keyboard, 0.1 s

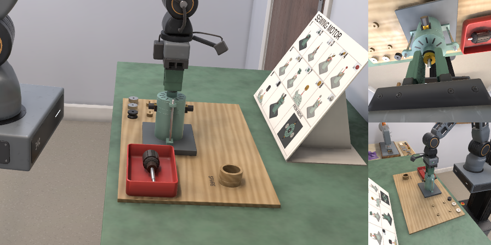R 13 455 1302, 0 100 0, 8 0 -100, 21. Base. Camera 1409, 3 39 92, 100 -8 0

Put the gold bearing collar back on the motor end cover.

> f2 x7
